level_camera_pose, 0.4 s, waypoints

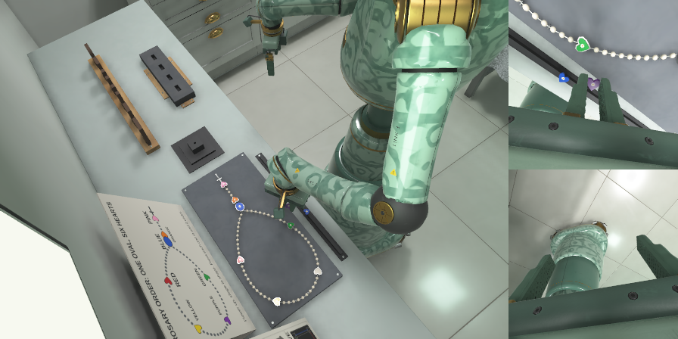R -17 935 973, 0 100 0, 21 0 98, 110. L 6 967 445, 0 100 1, -88 0 48, 16. Base. Camera 1895, -8 86 50, 100 9 0
R496734493500600500521500598110 L501742361500600501412500548016 B500500500

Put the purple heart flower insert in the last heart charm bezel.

L515742326501600500402501520000
